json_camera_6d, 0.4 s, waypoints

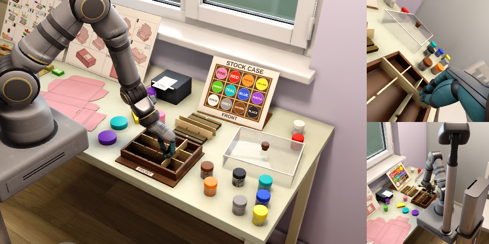R -51 95 1294, -2 81 58, 85 33 -42, 0, tips 12 35 104, 19 41 105, 3 42 105. Base. Camera 894, 2 -81 -58
{"arm": {"position": [-0.051, 0.095, 1.294], "rotation": [0.528, -0.485, 0.697, 0.849, 0.325, -0.417], "gripper": 0.000, "thumb": [0.012, 0.035, 0.104], "index": [0.019, 0.041, 0.105], "middle": [0.003, 0.042, 0.105]}, "base": [0.000, 0.000, 0.000]}

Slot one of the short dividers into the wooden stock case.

{"arm": {"position": [-0.030, 0.081, 1.318], "rotation": [0.528, -0.488, 0.696, 0.849, 0.326, -0.415], "gripper": 0.000, "thumb": [0.012, 0.039, 0.103], "index": [0.019, 0.041, 0.105], "middle": [0.003, 0.042, 0.105]}, "base": [0.000, 0.000, 0.000]}
